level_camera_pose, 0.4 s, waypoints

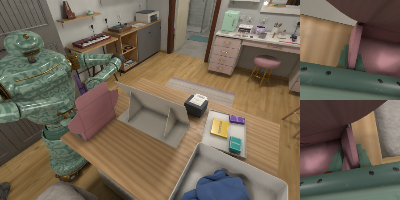R -393 694 576, 37 88 -28, -55 -4 -84, 33. L -278 705 759, 37 90 -23, -55 1 -84, 9. Base. Camera 727, -1 62 78, 100 2 0
R402673394537588472445496416033 L430676440537590477445501416009 B500500500

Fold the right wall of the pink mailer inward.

R402676392536588469445493417024 L431679440539589476445502417008
